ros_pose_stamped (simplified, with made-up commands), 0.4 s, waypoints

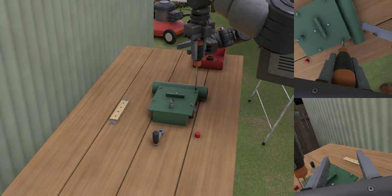R 501 -123 191, 40 91 0, 91 -40 0, 54. L 414 -62 206, -3 2 -100, -33 -94 -1, 29. Base. Camera -109 1059 721, 48 -72 -49, -83 -55 -1
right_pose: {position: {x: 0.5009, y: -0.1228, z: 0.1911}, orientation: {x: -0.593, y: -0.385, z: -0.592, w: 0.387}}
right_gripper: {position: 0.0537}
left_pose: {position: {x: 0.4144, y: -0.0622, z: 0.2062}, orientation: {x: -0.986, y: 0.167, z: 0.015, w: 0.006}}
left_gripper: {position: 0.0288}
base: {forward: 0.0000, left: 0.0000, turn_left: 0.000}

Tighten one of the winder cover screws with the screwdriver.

right_pose: {position: {x: 0.5007, y: -0.1231, z: 0.1913}, orientation: {x: -0.594, y: -0.385, z: -0.591, w: 0.387}}
left_pose: {position: {x: 0.4143, y: -0.0637, z: 0.2068}, orientation: {x: -0.958, y: -0.286, z: 0.016, w: -0.002}}
left_gripper: {position: 0.0004}
base: {forward: 0.0001, left: 0.0000, turn_left: 0.000}
